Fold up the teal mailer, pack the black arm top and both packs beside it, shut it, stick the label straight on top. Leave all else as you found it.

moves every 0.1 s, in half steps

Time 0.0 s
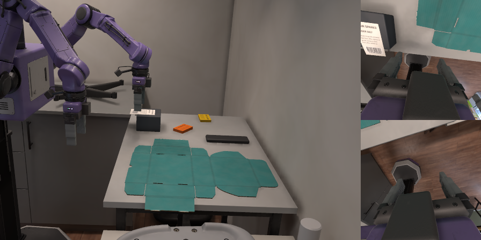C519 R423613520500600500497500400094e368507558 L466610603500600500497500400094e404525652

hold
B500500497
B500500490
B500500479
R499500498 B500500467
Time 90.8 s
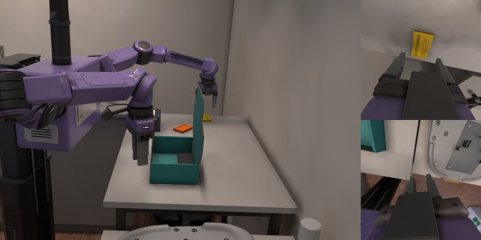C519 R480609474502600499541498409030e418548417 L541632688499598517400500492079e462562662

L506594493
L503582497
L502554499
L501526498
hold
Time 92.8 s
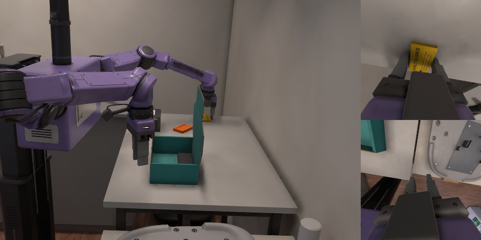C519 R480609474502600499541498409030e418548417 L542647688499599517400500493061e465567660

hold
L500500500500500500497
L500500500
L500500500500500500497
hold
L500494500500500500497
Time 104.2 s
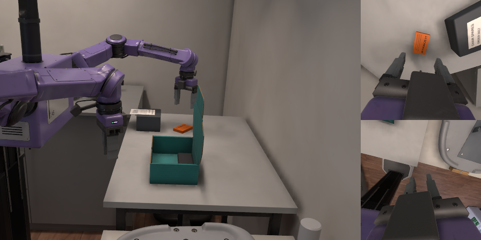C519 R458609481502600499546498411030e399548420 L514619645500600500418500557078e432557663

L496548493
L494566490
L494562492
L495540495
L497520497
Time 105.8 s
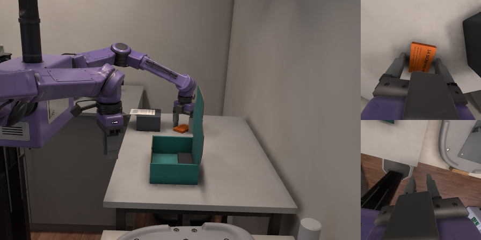C519 R458609481502600499546498411030e399548420 L514647644500600500419500559078e436566663

hold
L500500500500500500497
L500500500500500500500
L500500500500500500497
hold
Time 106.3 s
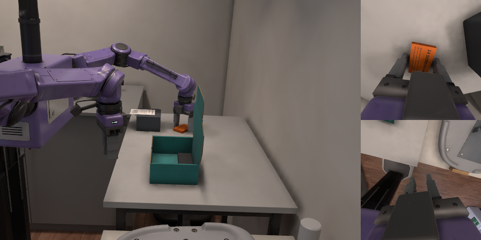C519 R458609481502600499546498411030e399548420 L514647644500600500419500559068e436566663

L500500500500500500497
hold
L500500500500500500497
hold
L498500499500500500497
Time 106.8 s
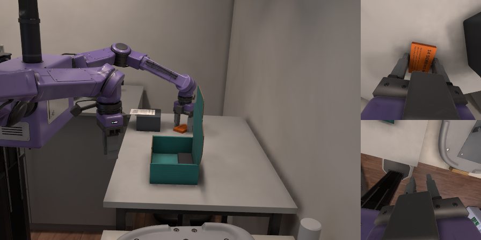C519 R458609481502600499546498411030e399548420 L514647644500600500419500559059e436566663

hold
L500500500500500500497
hold
L500500500500500500497
hold
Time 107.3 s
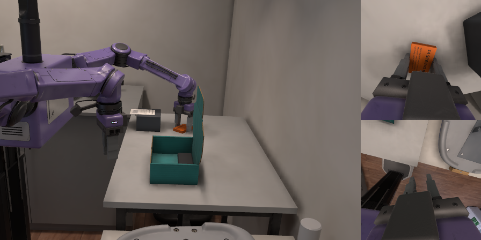C519 R458609481502600499546498411030e399548420 L514647644500600500419500559054e436566663

L500500500500500500497
hold
L500494500
L500468500500500500497
L498434499
L497394495
L494372486500496500500
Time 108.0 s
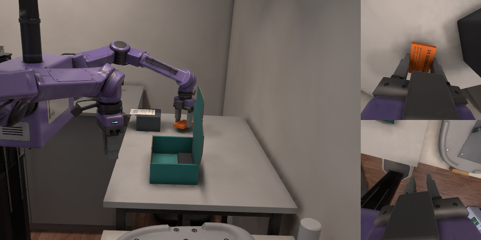C519 R458609481502600499546498411030e399548420 L514640644500600500419500559054e435563663

L477382454500488500500
L462408419500478500500e481460503
L446446388499470502500e484464500
L438474371499464502500e493470494
L432490363499462502500e502468486
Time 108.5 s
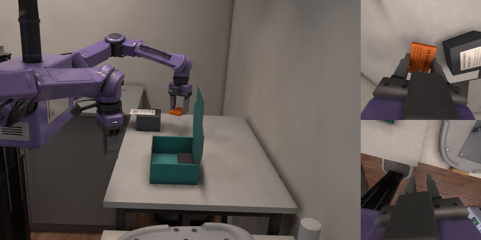C519 R458609481502600499546498411030e399548420 L506622629500600500412500547054e431555664

L430496361499462502500e508466479
L433496359500462500500e517462469
L438498356500462500500
L451500354499462502500
L468500350499464502500
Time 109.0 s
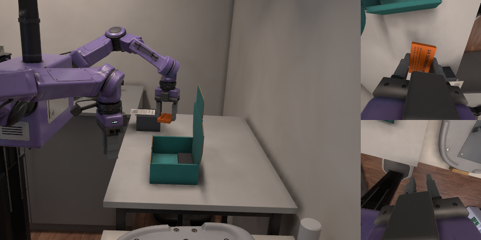C519 R458609481502600499546498411030e399548420 L494621603501600500403501524054e434547657

L490500348498466501500e563460399
L507500344498468499500e566472387
L518500343498470499500
L521500348498474499500
L517500370
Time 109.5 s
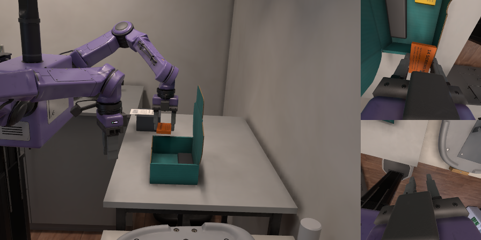C519 R458609481502600499546498411030e399548420 L493621573500600501400500502054e447540634

L513500400
L506500439498496499500
L504498470
hold
hold
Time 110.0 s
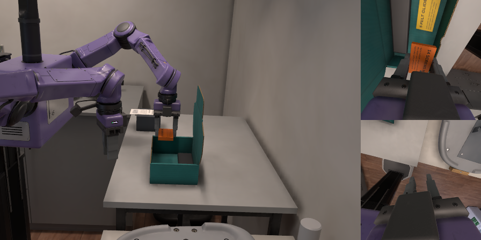C519 R458609481502600499546498411030e399548420 L495621557500600500400500495054e450539622

hold
hold
L499522502e508514502
L501546504e514526502
L500574506
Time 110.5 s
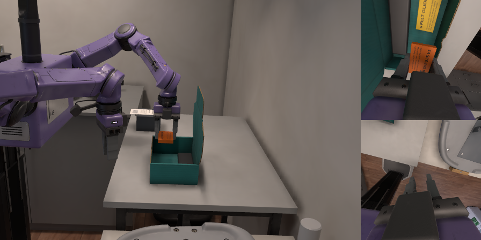C519 R458609481502600499546498411030e399548420 L495625557500600500400500495054e451541623

L503590505
L501602502500502500500
L500600500
L499578502e519540491
L499550502
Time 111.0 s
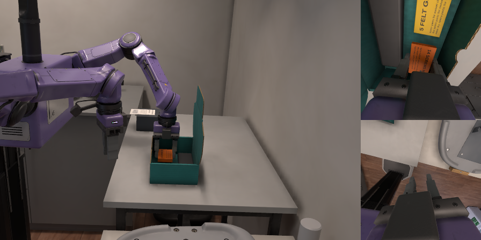C519 R458609481502600499546498411030e399548420 L496644557500600500400500496054e456549620

L499524502
L500510500500500500506
hold
hold
hold
hold
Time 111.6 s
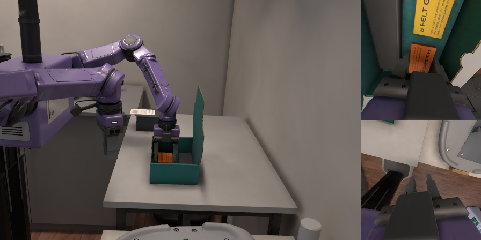C519 R458609481502600499546498411030e399548420 L496646558500600500400500496060e456551620

hold
R499484512502482499500e505508497 L498476499
R498466524505462497503e508506500 L498448499
R498444539507440498500e513496506 L500414500
R497430549509426496500e515484512 L499394502
R501422556509418496500e520474518 L499384502
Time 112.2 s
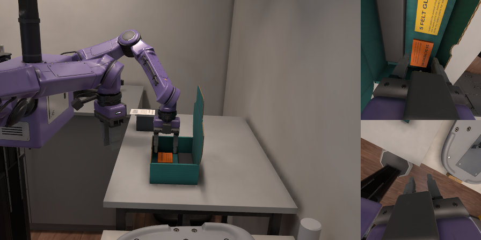C519 R458603485503600502563500423033e401548421 L496638557500600500400500496060e454546622

R511422559512414495500 L500382506500500500495
R541432555509418496500 L500394523498500499500
R576448550509426496500 L499404548496500501488
R613468541507444498500 L498406576492500500500e453474581
R640488534507460498500 L496398598489500501493e443480596
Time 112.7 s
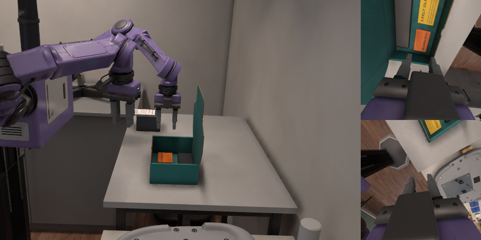C519 R467589496502599511596501473033e410541428 L495614563500600498400500496047e447537630

R653500525505472497500 L495388609489500501500e435484602
R658506520503476497500 L499386612489500501494e436490590
R657508516503478497500 L525396600489500501500
R659508517503478497500e602524590 L559414587490500499500
R659510517503480497500 L604450559490500499500
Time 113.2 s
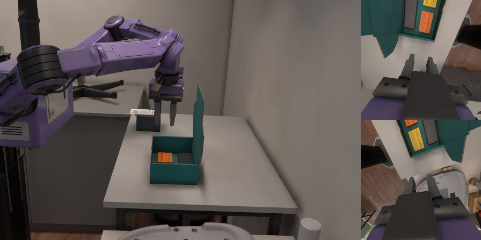C519 R498589501500599514600502492033e431540444 L498592584500599489400500496034e436535646

R657510518503480497500 L632482532492500500500
R635510514501484496500 L628504510494500500500
R603508510501488496500 L601510501496500501500
R559504504 L560506500
R525500501 L525502499
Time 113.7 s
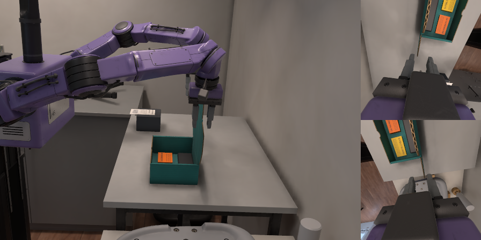C519 R524591504498599516600501504033e447547464 L521590588499599484400499496034e446540636

R507498498499500498500
hold
hold
R502500499500500500500
hold
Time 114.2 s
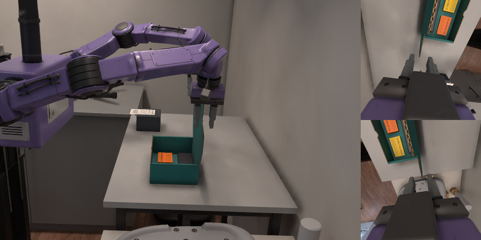C519 R525591504499599516600500504033e447548466 L521590588500599484400499496034e447540635

hold
hold
hold
hold
hold
R499524502499500502500 L501522496
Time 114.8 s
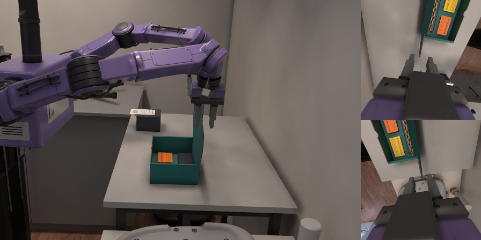C519 R525590504499599516600500504033e447548466 L521590588500599484400499496034e447540635

R498546506 L502544492499500502500e512522503
R500562508 L503560490
R500560508499500502497 L503558490499500502497
R501542504 L502542492
R499524504500500500470 L499526496500500500466
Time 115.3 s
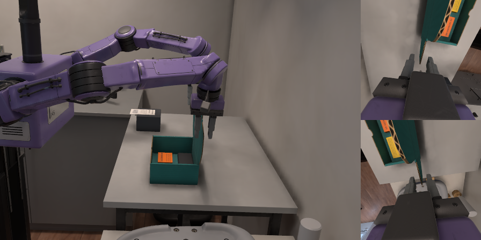C519 R525599505498599515600501504030e448551464 L522599586499599484400498496034e449544635

hold
hold
hold
hold
hold
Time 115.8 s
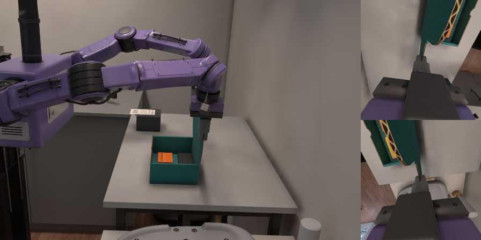C519 R525601505499599515600501504002e448551464 L522601586499599484400499496002e449545635

R498504501502502501500 L498500499500498500500
R489504501500518500500e491498479 L490500499501482498500
R481502503501536498500 L482500497501464498500
R470502504501560498500 L471500494501440498500
R464502509500576500500 L466500489500424500500
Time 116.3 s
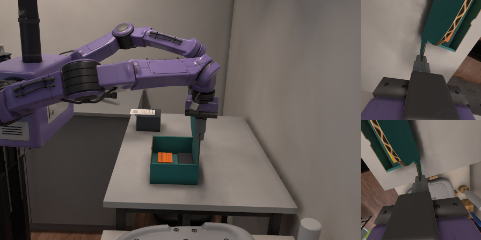C519 R523601505502599515599500488002e446549460 L519601586503599485402500481002e446542638

R461502514502588501500 L465500484499412502500e465456507
R462502519501592502500 L467500478499408502500e468454495
R463504523502594501500 L468500475500406500500e471452486
R465504528501594498500 L467500470501406498500
R467504530501592496500e472450513 L470502467499408496500
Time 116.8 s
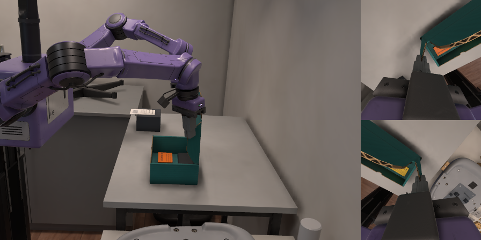C519 R515601508512599512573499431002e439539456 L512601582513599489433501426002e439532638

R470506533504592495500e475450524 L473502464497408495500
R472508536505592491500e475450531 L475504462496408493500
R471510538508592488500 L478506461495408488500
R472512536509584482500 L475510462493416481500
R471518531511574474500 L474514466493426473500
